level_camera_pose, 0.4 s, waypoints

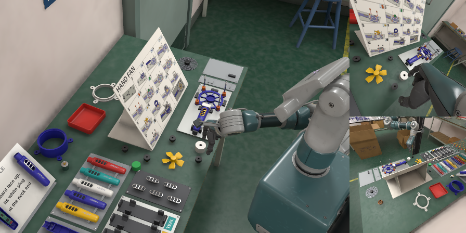R 171 1107 937, -14 98 -12, -11 11 99, 40, tips 15 12 124, 15 90 126, 6 44 74, -10 40 66, -21 39 60. Base. Camera 1963, 4 72 69, 100 -5 0
R543777484486598488489511599040t500500500i500500500m500500500r500500500l500500500 B500500500

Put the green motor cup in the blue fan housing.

R517782481472593477464512592031t500504500i500491500m500499500 B501500500
